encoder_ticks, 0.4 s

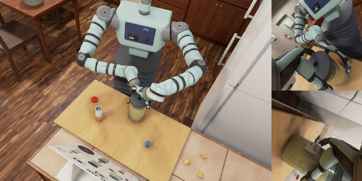R joints 62 22 -75 107 14 -67 18, 473 109 1010, 91 1 -41, -1 100 0, 81, tips 13 -22 97, 17 100 97, 4 101 99. L joints 83 46 -66 72 161 -108 -48, 489 113 1092, -2 -1 -100, 59 81 -2, 81, tips 13 21 98, 18 -100 98, 3 -100 99. Torso joints 318. Base. Camera 1126 164 1930, -63 -8 -77, -24 97 10
2754,2302,1197,3266,2202,1290,2252,81,13,-22,97,17,100,97,4,101,99,2994,2567,1296,2862,3877,817,1502,81,13,21,98,18,-100,98,3,-100,99,318,0,0,2048

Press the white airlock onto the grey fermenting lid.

2748,2285,1243,3404,2321,1095,2274,81,13,-22,97,18,100,97,4,101,99,2993,2628,1307,2936,3813,948,1599,81,13,21,97,18,-99,98,3,-100,99,319,0,0,2048
